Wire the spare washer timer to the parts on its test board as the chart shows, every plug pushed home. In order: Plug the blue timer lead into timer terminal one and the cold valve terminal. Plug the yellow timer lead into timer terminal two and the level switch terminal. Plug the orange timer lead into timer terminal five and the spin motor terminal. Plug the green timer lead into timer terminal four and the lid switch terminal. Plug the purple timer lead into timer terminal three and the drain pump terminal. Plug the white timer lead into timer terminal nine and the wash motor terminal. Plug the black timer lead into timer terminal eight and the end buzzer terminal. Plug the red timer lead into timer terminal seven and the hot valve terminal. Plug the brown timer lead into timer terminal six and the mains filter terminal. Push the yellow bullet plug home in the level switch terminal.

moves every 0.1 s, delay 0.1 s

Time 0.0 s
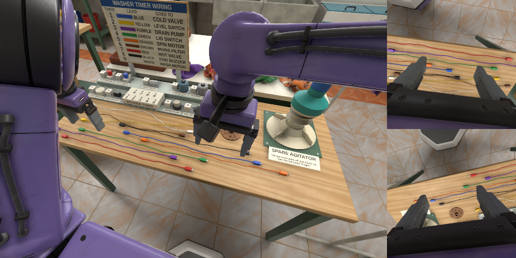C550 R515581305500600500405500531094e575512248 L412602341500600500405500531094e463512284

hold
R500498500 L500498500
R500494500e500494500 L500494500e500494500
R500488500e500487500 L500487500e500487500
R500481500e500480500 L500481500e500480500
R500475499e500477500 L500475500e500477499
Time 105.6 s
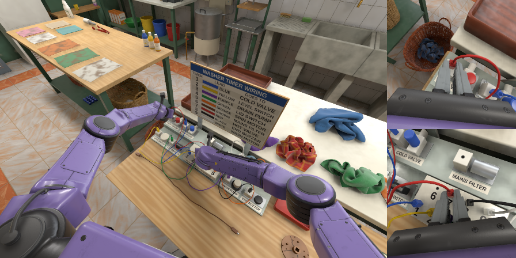C550 R513682367503578563600500495012e568602282 L465675428518573565597500474012e432593323

R500507500 L500507500
R500509500 L501509500
R500513500 L501513500
R500518500 L501516500
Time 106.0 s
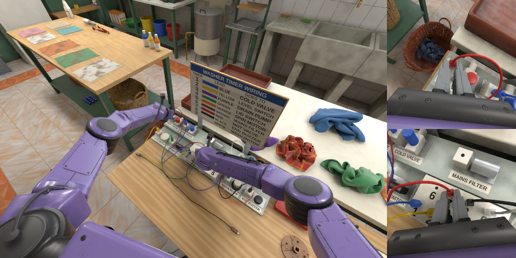C549 R513684367503577564600500495012e567603282 L465676429518573566597500474012e433595323

R500523500498500500500 L501520500
R500523500 L500520500498500500500
R500519500
R500512500 L501509501
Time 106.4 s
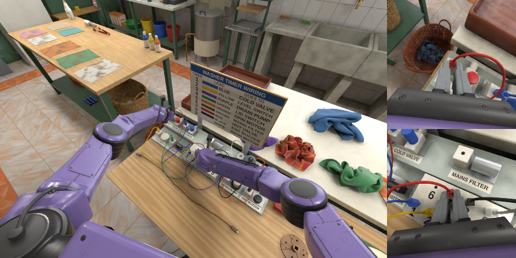C549 R513686370502575566600500496012e565606283 L465678431518571568597500474012e437600324

R500504500 L501503501
R500502500 L501502500
hold
hold
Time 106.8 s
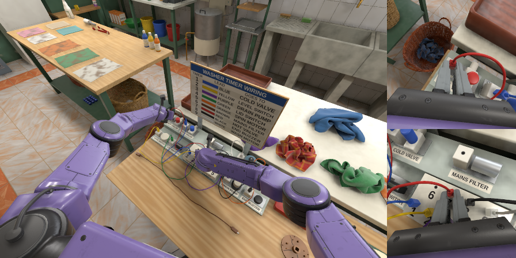C550 R513685367502577564600500496012e566604282 L465678429518573566597500474012e434597323

hold
R500500500500500500500
hold
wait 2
R500500500500500500510 L501502500499500500510
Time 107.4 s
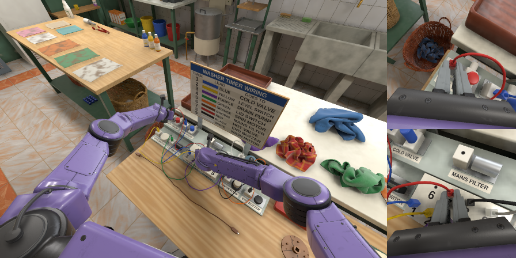C550 R513685367502577563600501496012e566604281 L465678428518573566597500474012e434596322

R500500500500500500506 L501502500499500500506
L500500500500500500500
R500489496 L499487496
R500475490 L497473490
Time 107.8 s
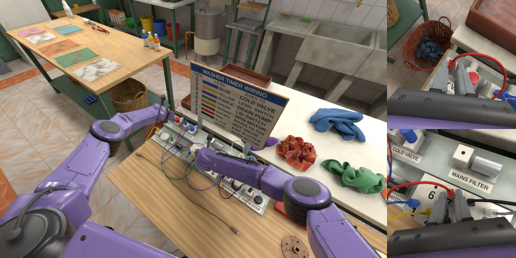C550 R513685367502578563600501496018e566604281 L465678428518574565597500474018e434597322

R501468487 L495467485
R502472486499500499500 L493470482
R504477479495498497500 L490477478496506507500
R507479470489495495503 L485482474492513516503
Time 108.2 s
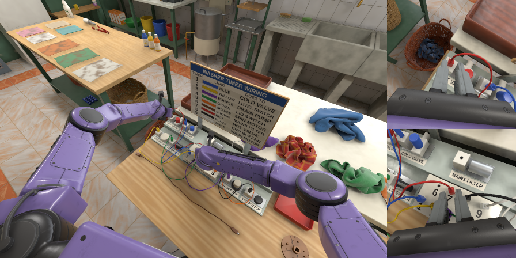C550 R513676363502578563600500496018e573598283 L464669424518573566597500474018e424584323

R513482459483491492500 L479488469488519524500
R517487452477488490500 L475494465486522528500
R520494447474486488500 L473500463486524530500
R521499446473485488500 L471506464485524530500
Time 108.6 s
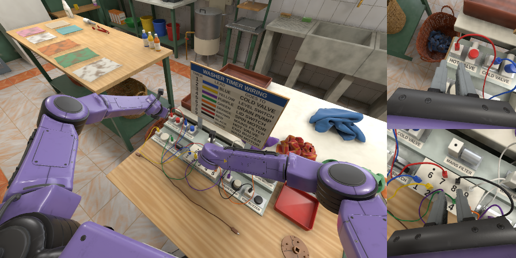C550 R517669350504587549600492506021e581588283 L457663414510583554587519455021e418573321

R522504445473485488500 L470511465485524530500
R522506446472486488500 L470513466485524531500
R522509445472486487500 L470515466485524531500
R522509446472486487500 L470515468485524531500
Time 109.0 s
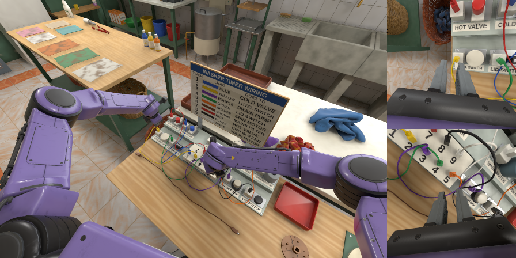C550 R525670331512597520594483528021e585580283 L447666401491592539559536428021e417568321

R522512446473485487500 L471517469485524530500
R521512447473486488500 L471518469486524531500
R520514447473486488500 L472519470486524531500
R519515447472486488500 L474518470486524531500
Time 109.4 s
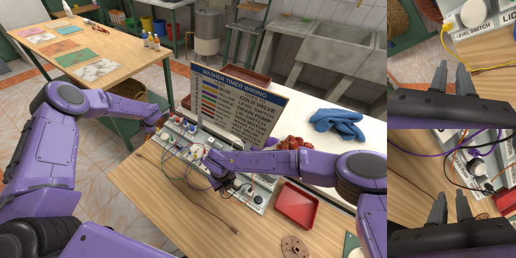C550 R533674312527596491584481550021e583578284 L436672390466589529520537409021e423565323

R517517448472485487500 L475519471486524530500
R514518449473485487500 L477520471486523530500
R510518456476487489500 L481518475487521527500
R506516463480489491500 L485516479489518523500
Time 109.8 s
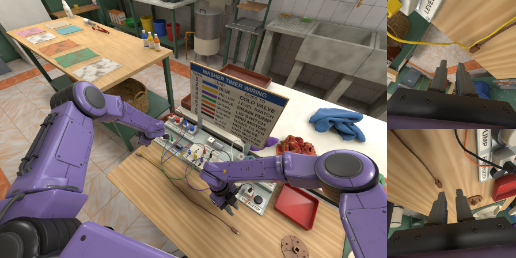C550 R539679293545583467571489570021e575581286 L427679379443577528480521404021e433567325

R503513474485492493500 L490511484492514517500
R501510481489495495500 L494508488495509512500
R500506490494497497500 L497505493497505507500
R499503495
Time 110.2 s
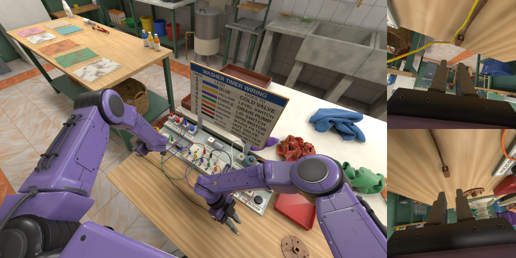C550 R541684282557570457562499579021e566587286 L422684373431565532459502409021e442572326

hold
hold
hold
R501511501500501500500 L500510498500502500500
R502522501 L500520497500503501500
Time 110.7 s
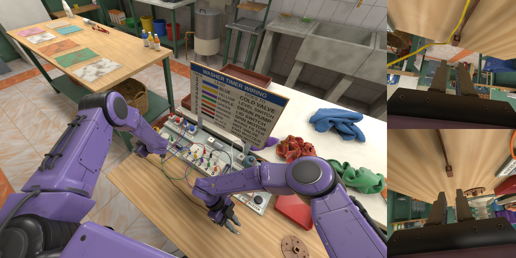C550 R541685281558569456561500579021e565588286 L422685372430563533457500410021e443573326

R503529501499502500500 L500527496500504501500
R502527501 L501525498500503500500
R502521501 L501520499500502500500
R500515500 L500514499
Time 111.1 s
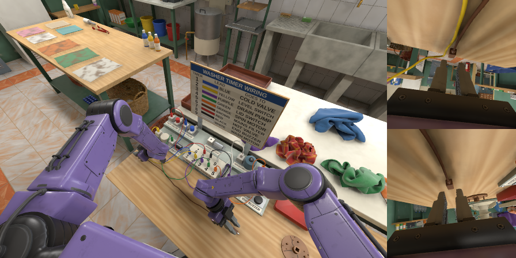C550 R541694281557568454563500578021e563595284 L422693371431563536454499411021e445580326

R500508500 L500508499
R500504500500500500479 L500503500500501500479
hold
R500500500 L500500500500500500500
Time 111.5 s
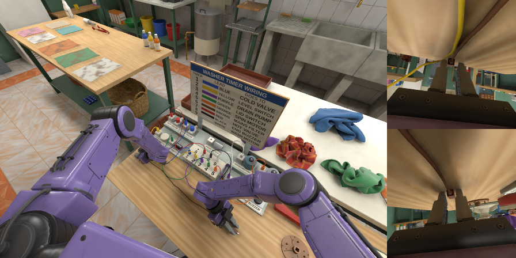C550 R541698281557568454562500578012e562598284 L422697371431563536453500412015e445584325

hold
R500499499 L499499499
R496491495 L497492496
R492480490 L493483491
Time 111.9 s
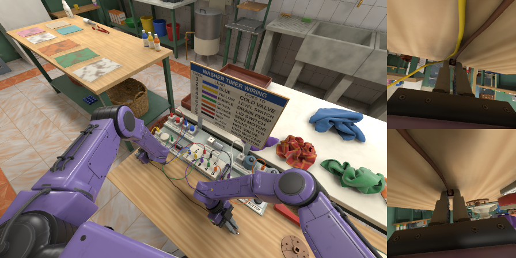C550 R541698281557568454562501578012e562598284 L422697371431563536453500412012e445583325

R484464482 L488470484
R478450478501501500500 L484460477500500499500
R476438486507503504500 L486449476498499493500
R478432501513505508500 L492443478495497487500
